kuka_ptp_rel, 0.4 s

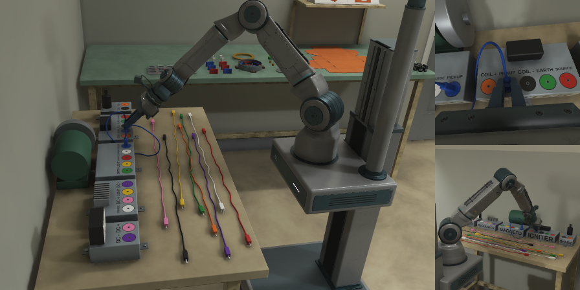R joints 51 43 32 101 51 1 -84, 676 -248 880, 70 -2 -71, -3 -100 0, 11. Torso joints 460. Base. Camera 715 1209 1580, -22 -85 -48, -97 22 5

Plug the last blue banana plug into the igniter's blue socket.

PTP_REL {A1 1.17, A2 1.73, A3 1.74, A4 0.01, A5 -0.83, A6 -1.56, A7 -0.59}
GRIP(0.0)
